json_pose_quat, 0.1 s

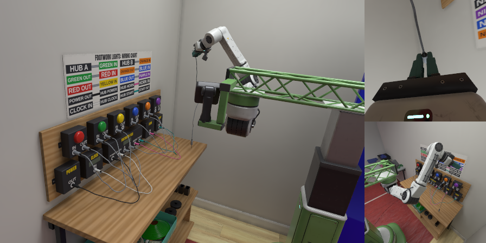R 724 -438 654, 62 -60 -50, 69 72 0, 14. Base. Camera 210 1095 753, 32 -89 -33, -92 -37 9
{"arm": {"position": [0.724, -0.438, 0.654], "rotation": [0.464, 0.323, 0.803, -0.187], "gripper": 0.014}, "base": [0.000, 0.000, 0.000]}

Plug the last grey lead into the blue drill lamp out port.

{"arm": {"position": [0.727, -0.421, 0.604], "rotation": [0.455, 0.305, 0.819, -0.170], "gripper": 0.000}}
